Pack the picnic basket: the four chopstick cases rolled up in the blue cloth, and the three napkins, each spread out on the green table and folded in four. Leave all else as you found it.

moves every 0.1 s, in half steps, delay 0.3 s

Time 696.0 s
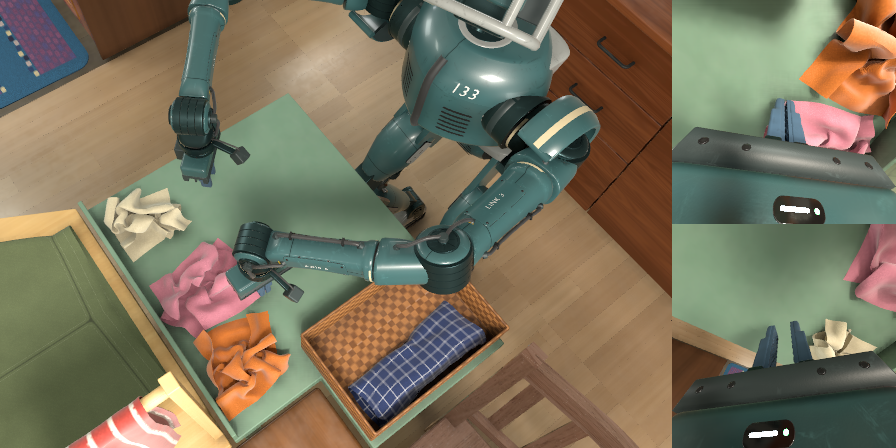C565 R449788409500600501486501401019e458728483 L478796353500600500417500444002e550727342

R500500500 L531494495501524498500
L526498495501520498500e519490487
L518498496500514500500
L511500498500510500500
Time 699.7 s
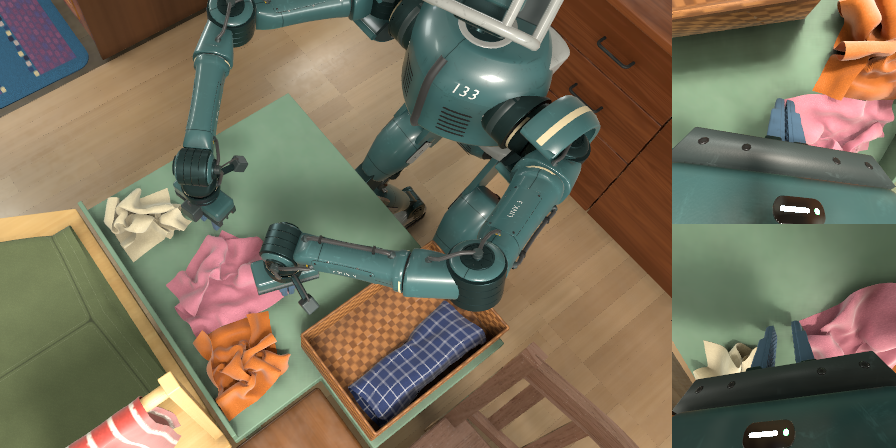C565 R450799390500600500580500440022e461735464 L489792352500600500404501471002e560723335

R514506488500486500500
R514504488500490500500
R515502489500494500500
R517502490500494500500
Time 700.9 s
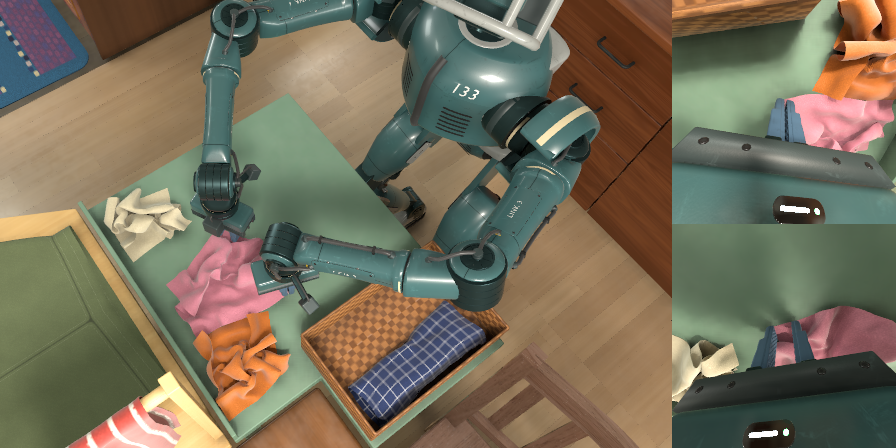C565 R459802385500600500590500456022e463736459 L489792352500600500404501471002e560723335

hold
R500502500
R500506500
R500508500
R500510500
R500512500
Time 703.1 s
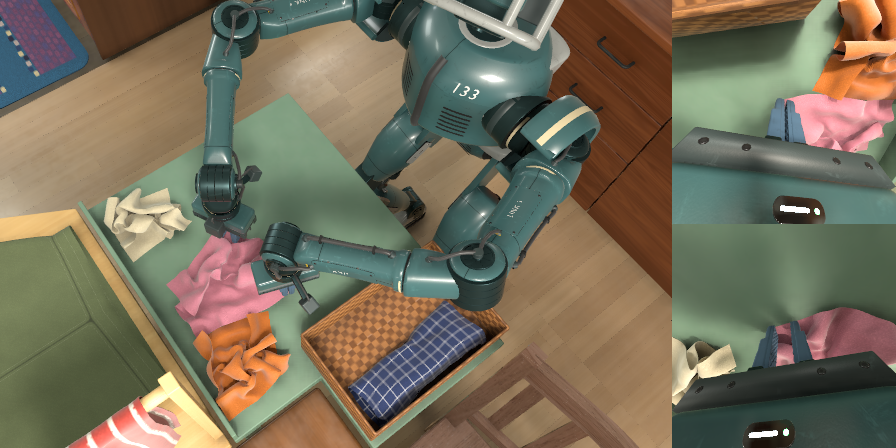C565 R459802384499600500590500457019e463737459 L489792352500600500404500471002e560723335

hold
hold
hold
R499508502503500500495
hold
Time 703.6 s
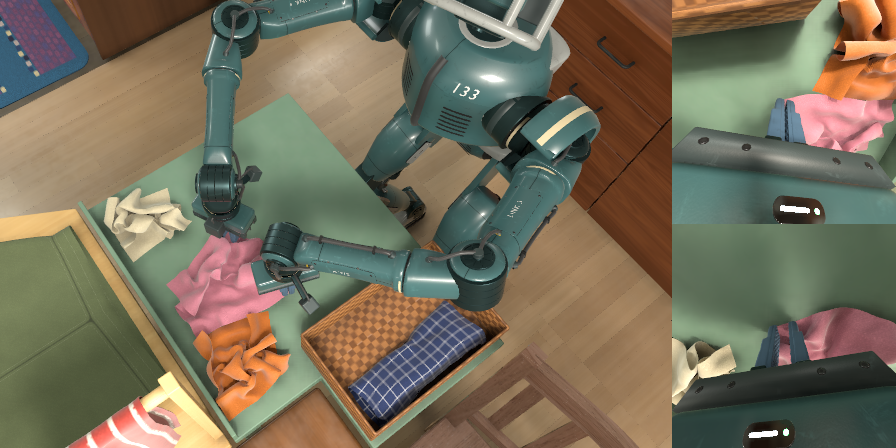C565 R459802384500600499590500456015e463737459 L489792352500600500404500471002e560723335

R500508503500500500500
hold
R499508502500500500497
hold
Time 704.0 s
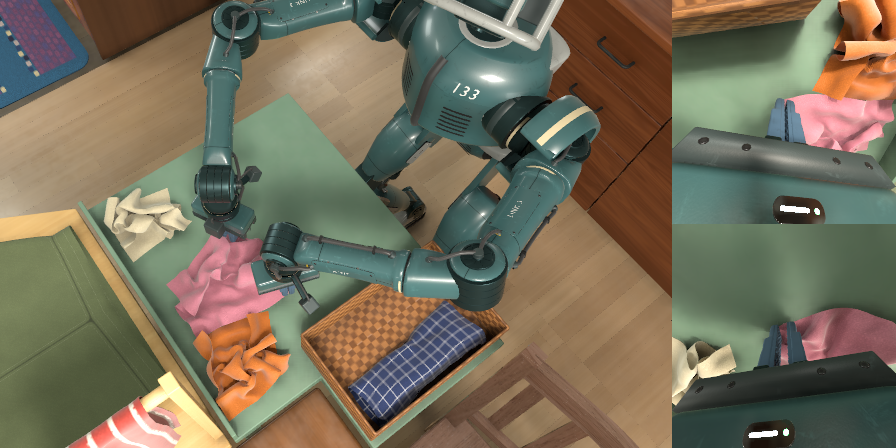C565 R459802384500600500590500456010e464737458 L489792352500600500404500471002e560723335

hold
hold
R499508502502500501495
hold
hold
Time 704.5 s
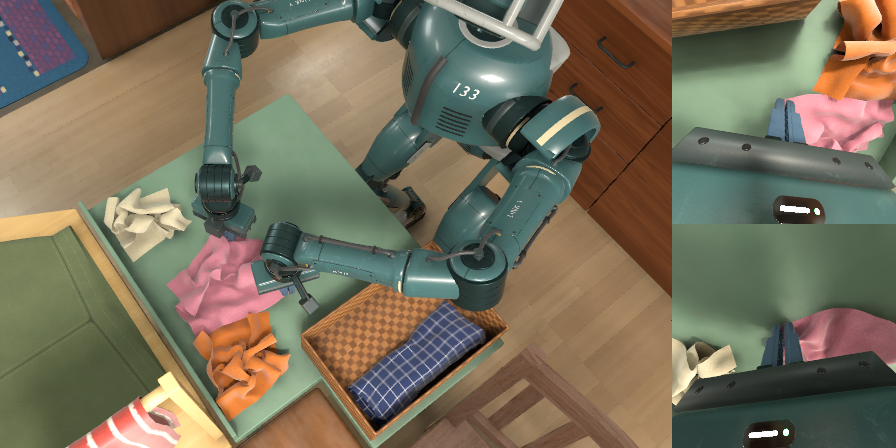C565 R459802384500600499590500456005e463737459 L489792352500600500404500471002e560723335

hold
hold
hold
R499506502
hold
R499508502
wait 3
R500502503501502498500 L500498500
R498492506501504498500 L500494500
R497476508501508498500 L497486500500498500500
R497460510500512500500 L498476503
R498448513500516500500 L498468503500496500500
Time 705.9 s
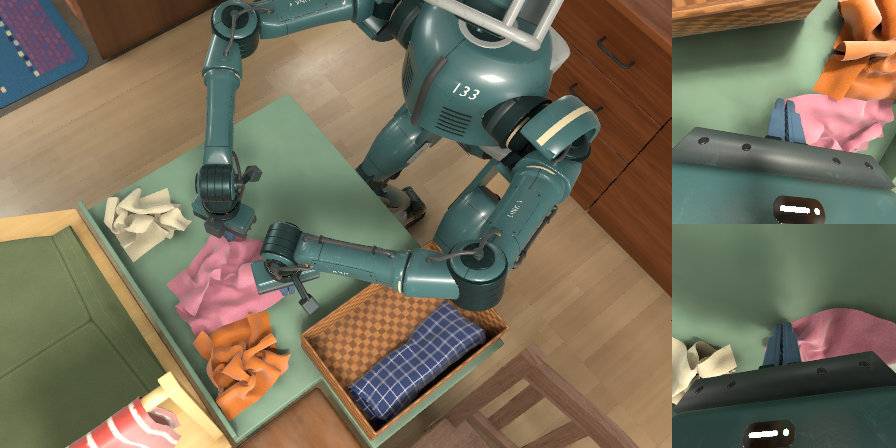C565 R459802384500600500590500456001e463737459 L489792352500600500404500471002e560723335

R497440515501518498500 L498464503
R498438513501518498500 L496460505500496500500
R499438512500516500500 L495456506500496500500
R499438512500516500500 L495452506500496500500
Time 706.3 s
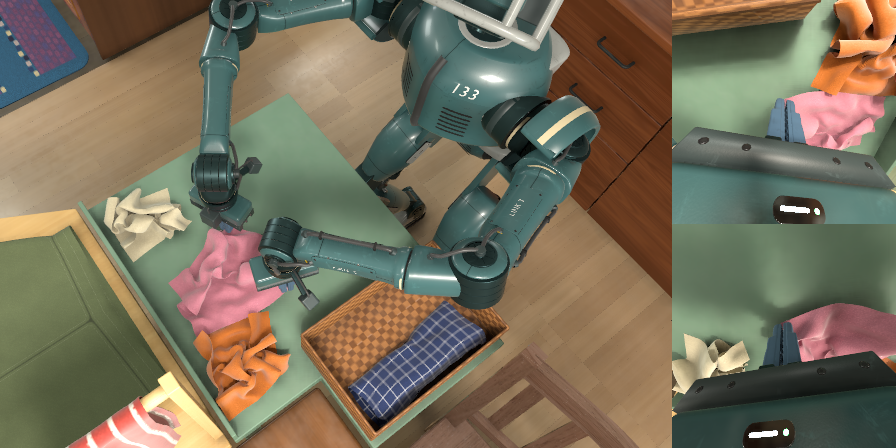C565 R459795387500600500585500448001e463733462 L489787352500600500405500469002e560721335

R501438513500516500500 L498450506498496499500
R502440511500516500500 L497448508498494499500e501468513
R500438510500514500500 L498446509500494500500
R500438510501512498500 L500444507500496500500
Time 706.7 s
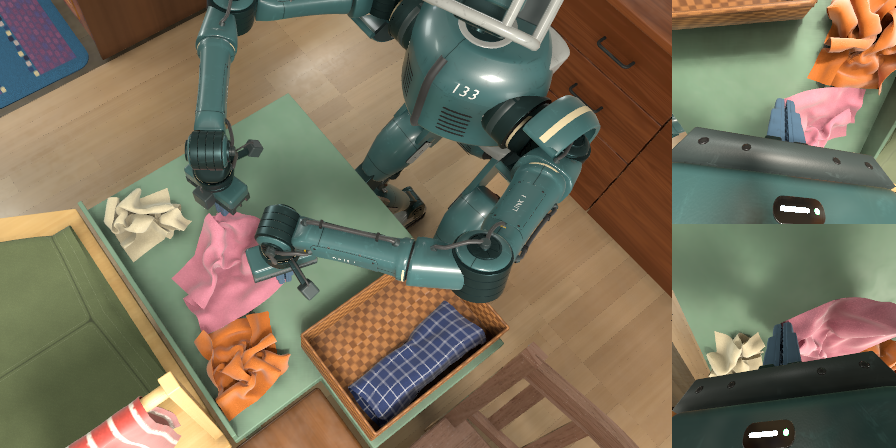C565 R458781390500600500578500438001e462727465 L488778353500600501406500466002e560717337

R501438508501512498500 L498444506500496500500
R501438508500512500500 L498444506500496500500
R500438507500510500500 L498442509500496500500
R498438509500508500500 L498444506500494500500
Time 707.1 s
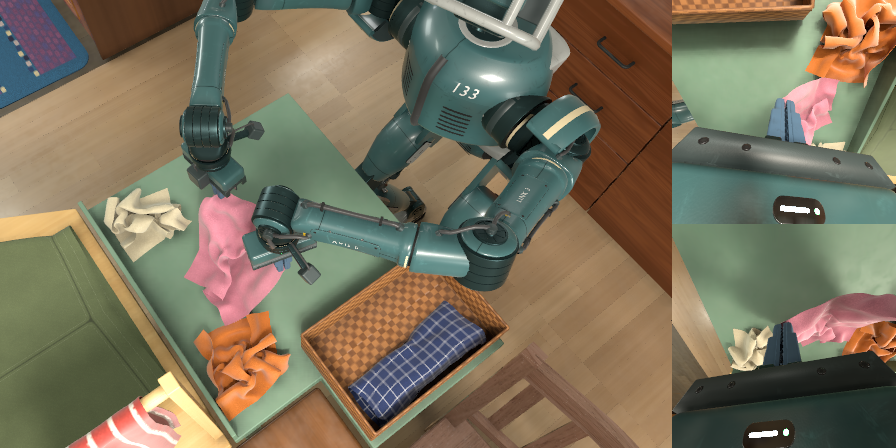C565 R458768392500600500571500430001e463720467 L488766355500600500407500462002e560711339

R500438507500508500500e512464501 L496442505500494500500
R500440507500508500500 L499442504500496500500
R500440507500508500500 L499442504500496500500
R500444507500506500500 L499446504500496500500e497474520
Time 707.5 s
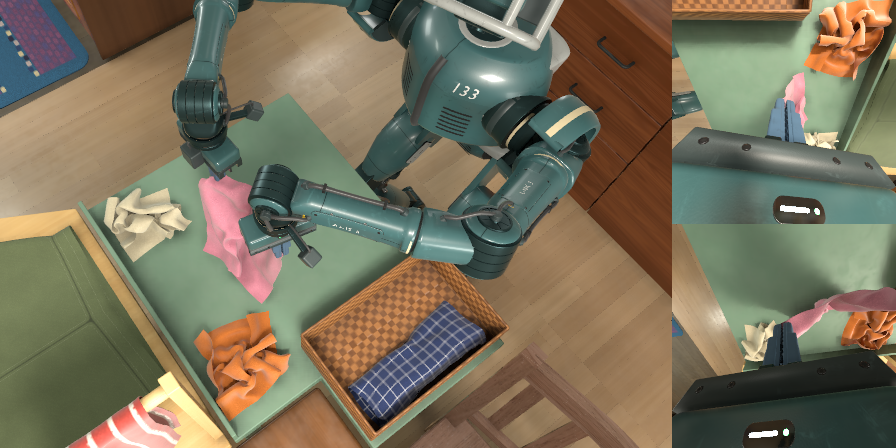C565 R458754394501600500566500425001e464714467 L487753357500600500409500459002e560706342

R498454506502504501500 L499454504500496500500e497476520
R499466504 L500466503
R502480501500502500500e508482499 L500482500
R500492500 L500492500
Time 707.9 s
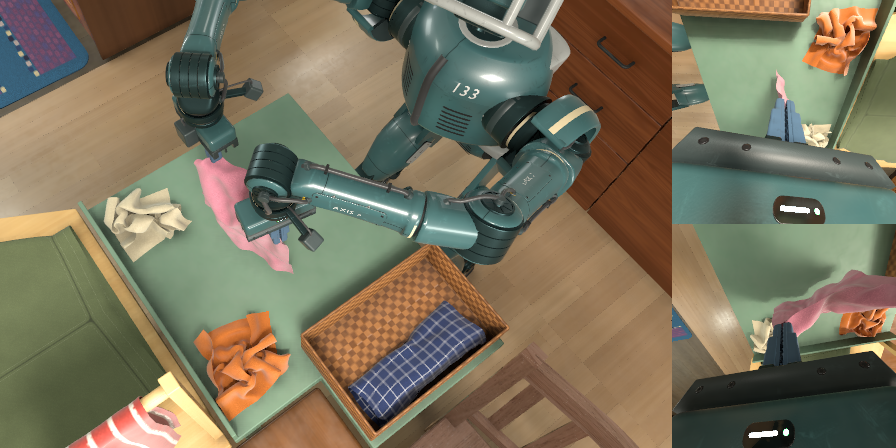C565 R458741396501600500562500421001e467708467 L487741358500600500410500456002e559701346

hold
hold
hold
R500500500
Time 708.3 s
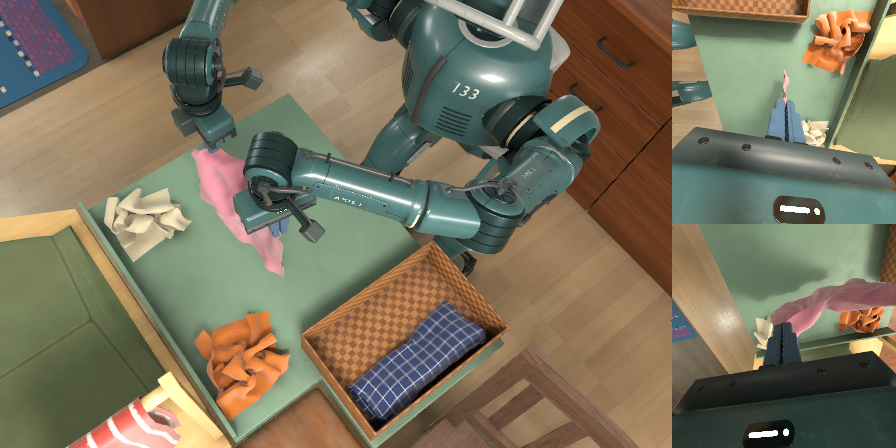C565 R458736396500600500560500420001e469704467 L487736358500600500411500455002e559699348

hold
hold
hold
hold
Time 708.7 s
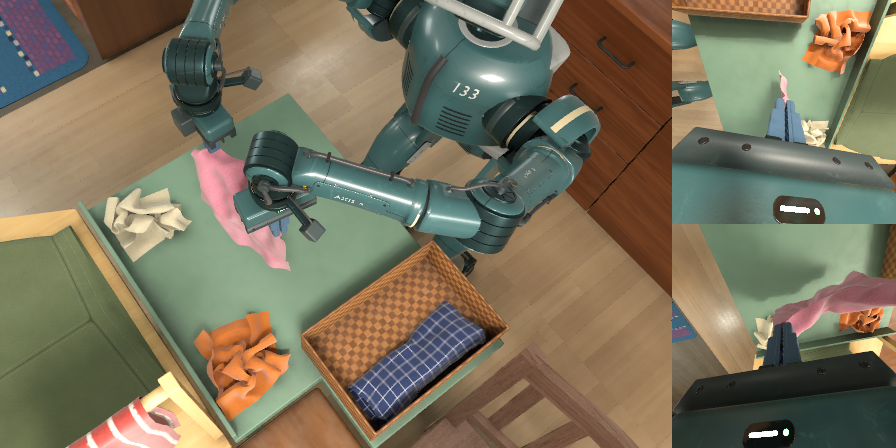C565 R458736396500600500560500420001e469704467 L487736358500600500411500455002e559699348

hold
hold
hold
hold
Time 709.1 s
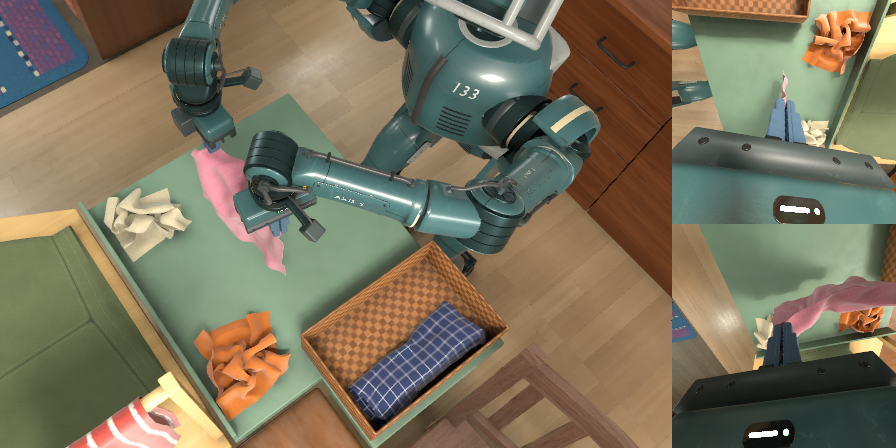C565 R458736396500600500560500420001e469704467 L487736358500600500411500455002e559699348

hold
hold
hold
hold
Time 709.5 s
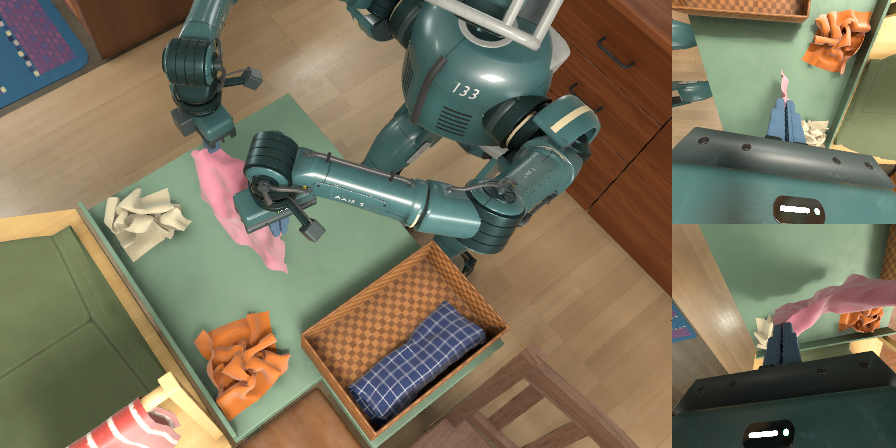C565 R458736396500600500560500420001e469704467 L487736358500600500411500455002e559699348

hold
hold
hold
hold
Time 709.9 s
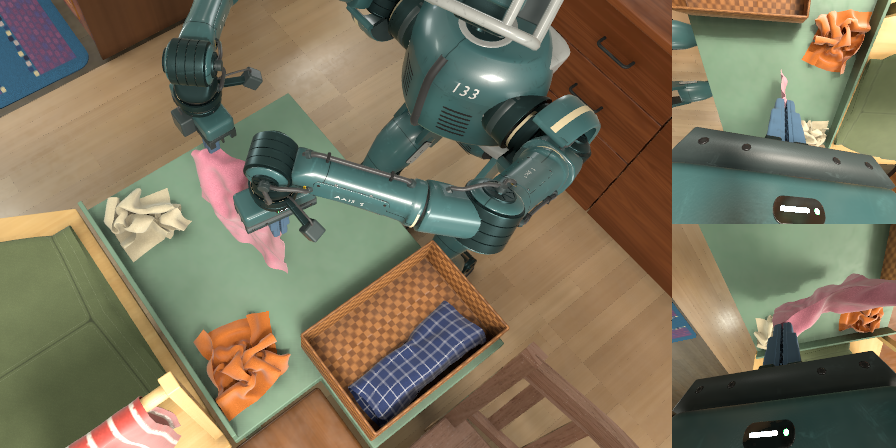C565 R458736396500600500560500420001e469704467 L487736358500600500411500455002e559699348

hold
hold
hold
hold
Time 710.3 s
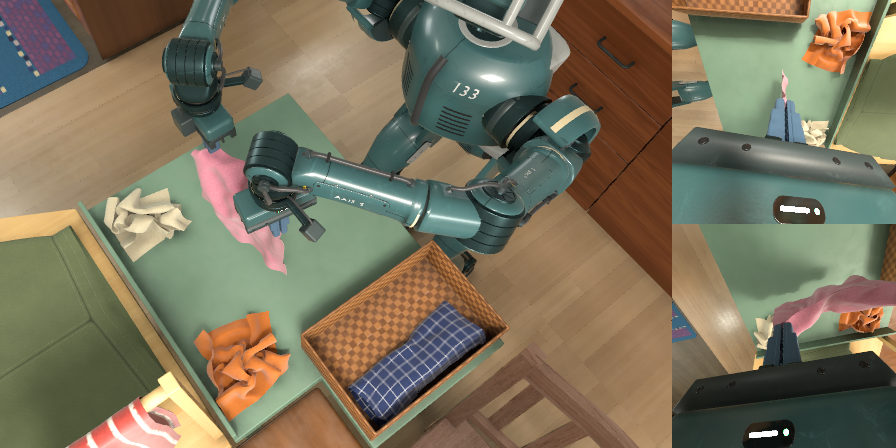C565 R458736396500600500560500420001e469704467 L487736358500600500411500455002e559699348

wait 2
R499500502
L501500498
R498500503 L502500497
R496500505 L504500495
R496500505 L504500495
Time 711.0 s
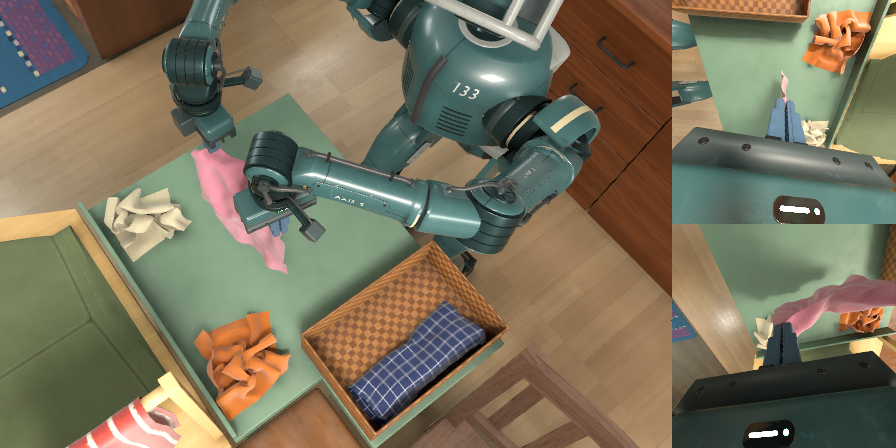C565 R458736396500600500560500420001e469704467 L487736358500600500411500455002e559699348

R496500505 L504500495
R496500505 L504500495
R496498505 L504500495
R496498505 L502500494
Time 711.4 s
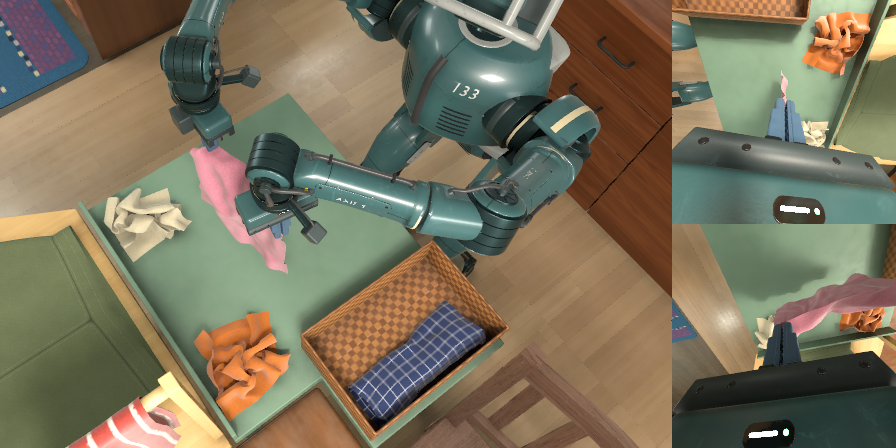C565 R458736397500600500560500420001e468704468 L488736357500600500411500455002e560699347

R496500505 L502500494
R496500505 L504500495
R496500505 L505500496
hold
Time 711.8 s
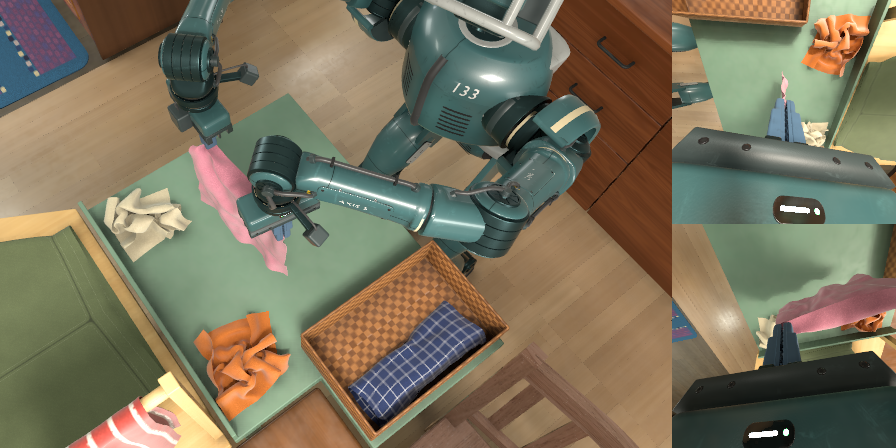C565 R457736398500600500560500420001e468704468 L488736356500600500411500455002e560699346

R500500500 L500500500
hold
hold
hold
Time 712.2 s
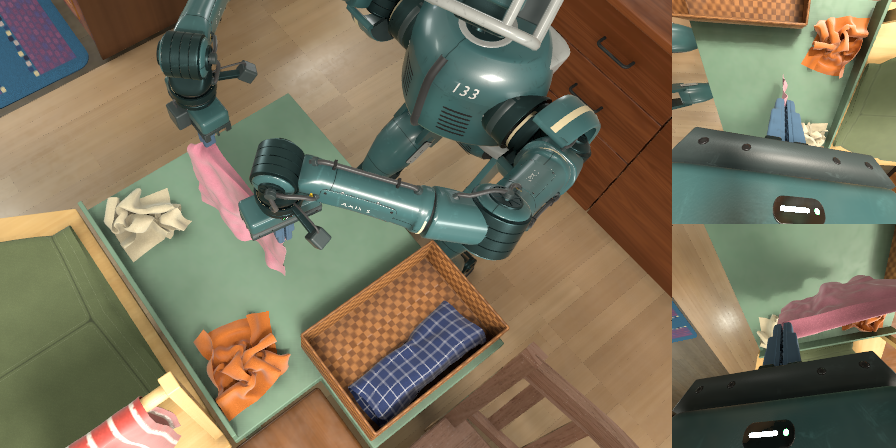C565 R456736399500600500560500420001e468705469 L489736356500600500411500455002e561699346

hold
hold
hold
hold
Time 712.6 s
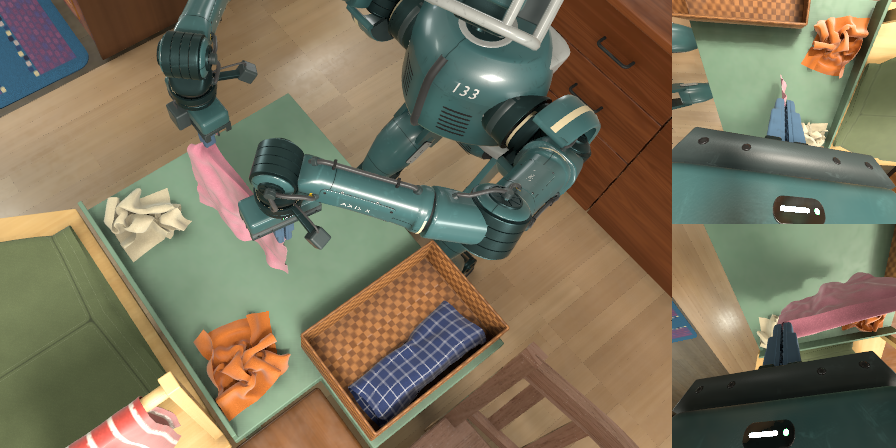C565 R456736399500600500560500420001e468705469 L489736356500600500411500455002e561699346

hold
hold
hold
hold
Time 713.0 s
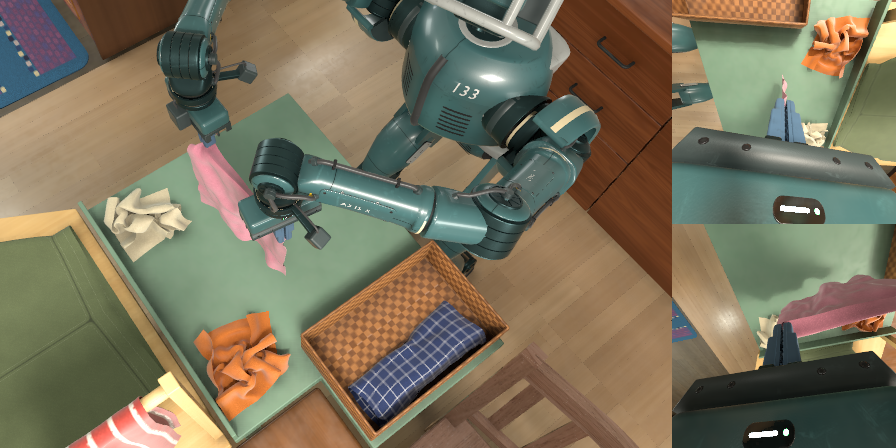C565 R456736399500600500560500420001e468705469 L489736356500600500411500455002e561699346

R494500498 L495500496
R486500495 L488500493498498499500
R475502489 L475502489
R465506487 L467504488
R467518491 L466516492
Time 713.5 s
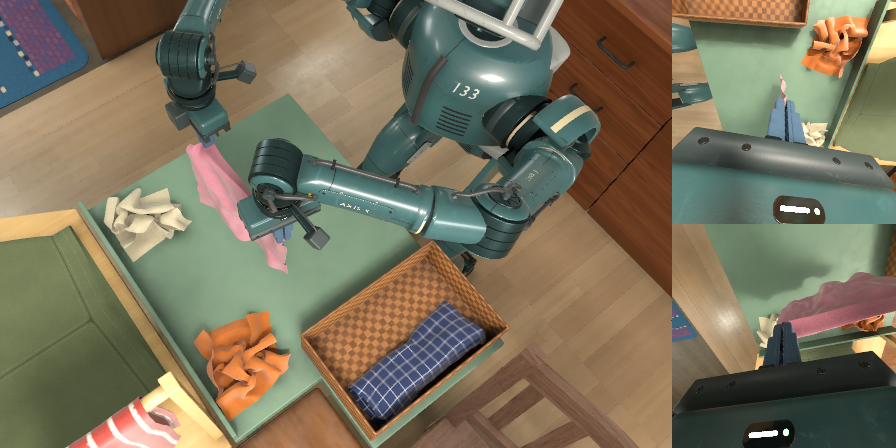C565 R456736398500600500561500420001e468705469 L488736355500600500411500455002e561699346

R478530499 L476530499
R494542508 L493544510
R508550516 L509550514
R520550520 L521550518
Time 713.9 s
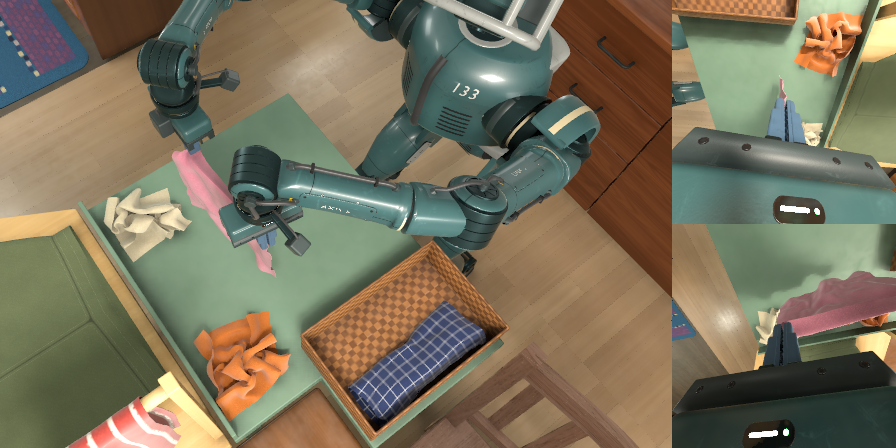C565 R449738396501600500560500420001e468706465 L482738353501600500411501454002e554701350

R527544520 L526544522500502500500e527504473
R532540524 L533540526500506500500e529500474
R535538526 L537536527500508500500
R537536527 L537536527502508501500
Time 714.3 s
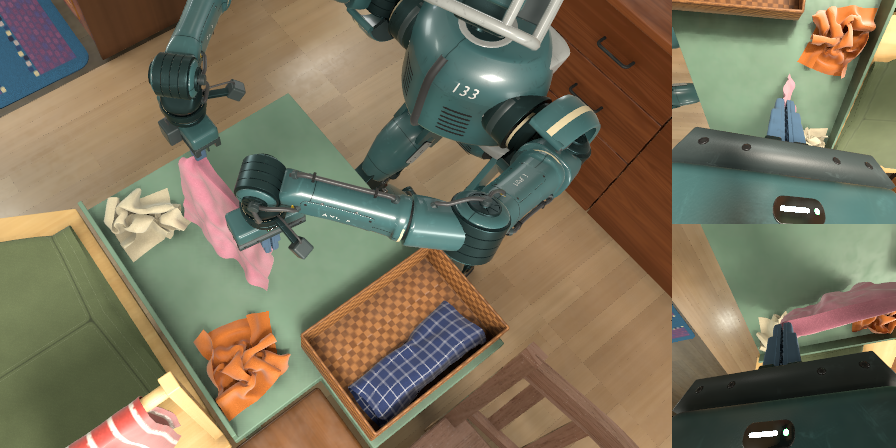C565 R452749400500600500560500420001e465711471 L484749357500600499411500454002e556705346

R537536527 L537536527503508500500
R535536526 L535538526501508498500
R534538525 L534538525500508500500
R535540526 L535540526500508500500
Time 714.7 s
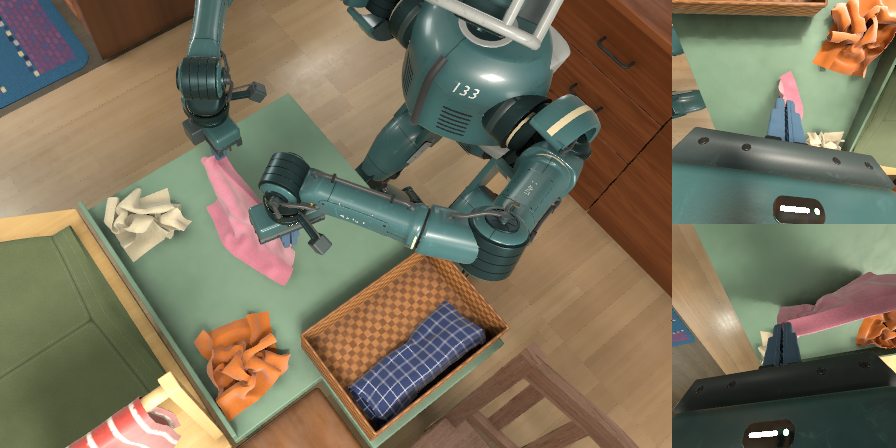C565 R459757405500600500560500420001e462714478 L492757362500600499409499459002e562705340

R534538525e497510525 L534538525501506498500
R534538525e498506523 L534540525501506498500e512506491
R534538525 L535540523500508500500e514502491
R534540525 L534538525500508500500
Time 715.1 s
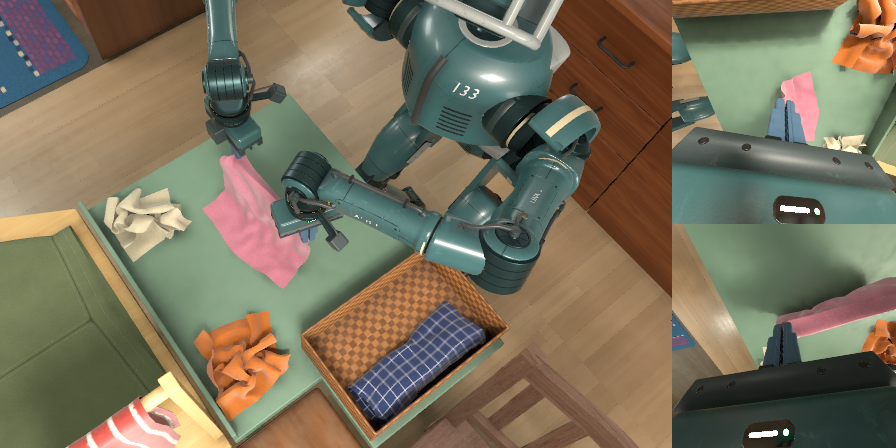C565 R467766411500600500560500420001e460717485 L499766368500600499406500465002e566708336

R534540525 L534538525500508500500
R534540525 L534540525500508500500
R532538524 L534540525501508498500
R534540525 L535540526501508498500
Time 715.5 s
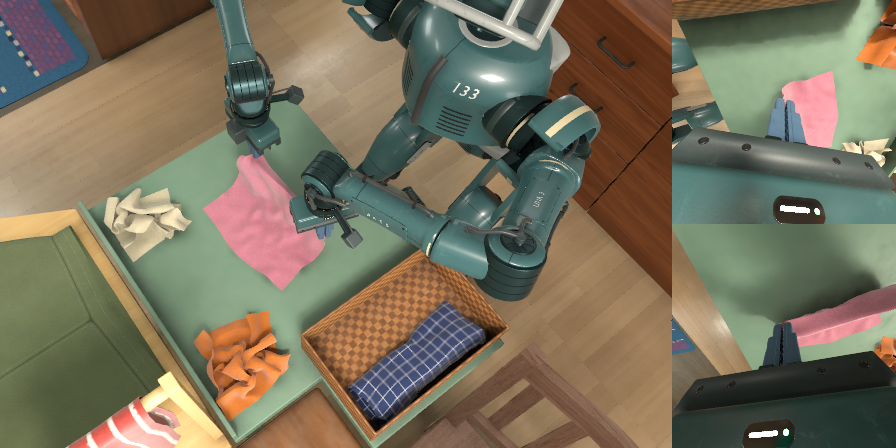C565 R474774417500600500560500420001e460719490 L506774374500600499405500470002e569709334

R534540525 L534540525500508500500
R534540525 L534540525500508500500
R532540524 L534540525500508500500
R532542524 L535540523500508500500
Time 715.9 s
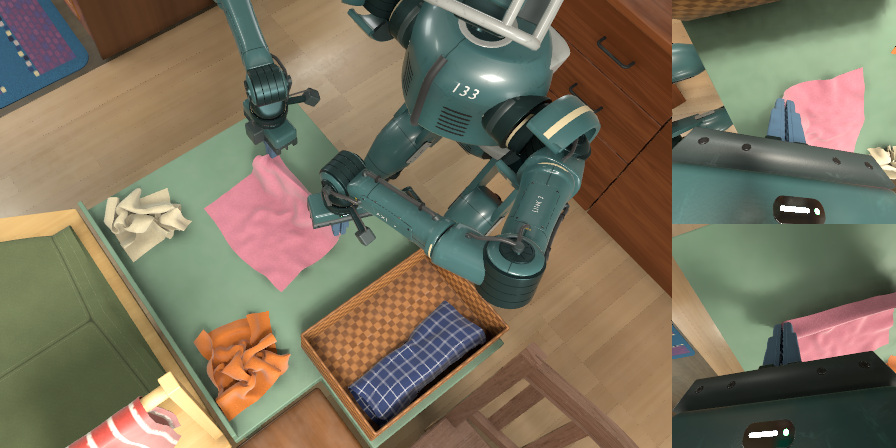C565 R481783422500600500560500420001e459723493 L514783379500600499403500476002e569712333

R534542525 L534540525501508498500
R535538526e498508509 L534538525501510498500
R535534526 L532534524500510500500e492508501
R532530524 L529530521500508500500e492506501
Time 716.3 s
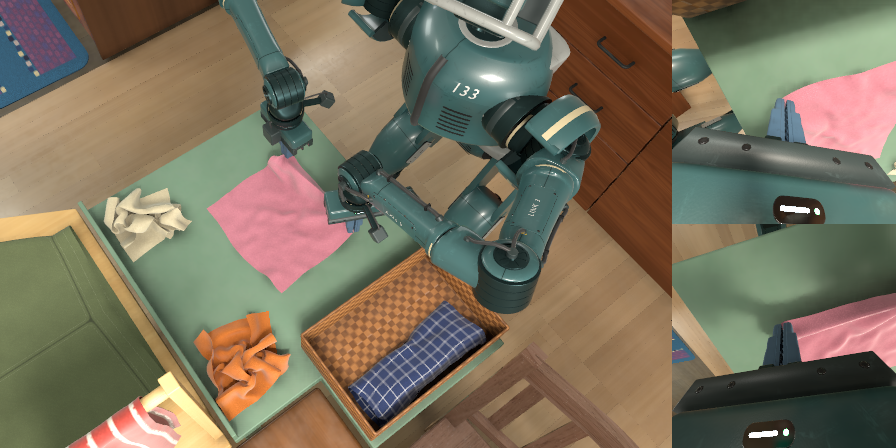C565 R488792427500600500560500420001e459727495 L521792384500600499402500482002e569715332

R529526521 L526524519500508500500e492508501
R521516518 L519516514500506500500e494506501
R513508509 L511508508500504500500e497502500
R506504505
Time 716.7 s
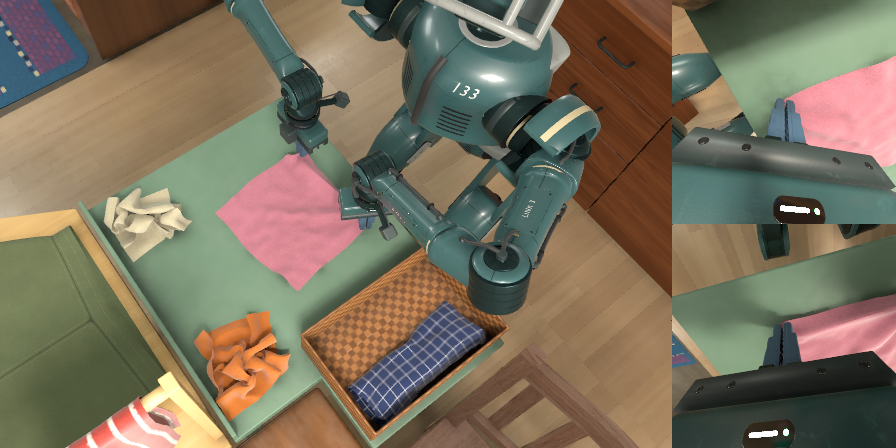C565 R496799433500600500560500420001e458729496 L527799389500600499401500488002e567718332

R502502501
hold
hold
R500502500 L501504498
